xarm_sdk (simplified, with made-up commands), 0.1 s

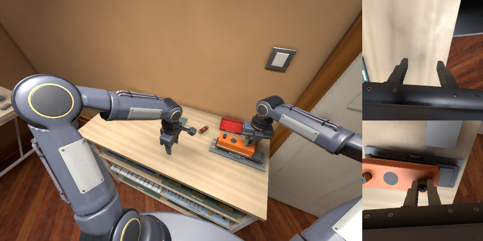R 515 -187 116, 0 0 -100, 3 -100 0, 16. L 410 151 116, 0 0 -100, -98 19 0, 57. Base. Camera 51 20 682, 67 17 -72, 25 -97 0
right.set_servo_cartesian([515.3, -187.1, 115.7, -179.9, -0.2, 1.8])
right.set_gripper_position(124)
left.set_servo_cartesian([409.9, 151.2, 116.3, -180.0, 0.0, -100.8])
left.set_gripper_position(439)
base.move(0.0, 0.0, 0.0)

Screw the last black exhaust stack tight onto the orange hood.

right.set_servo_cartesian([515.4, -187.2, 112.5, -179.9, -0.3, 1.8])
right.set_gripper_position(70)
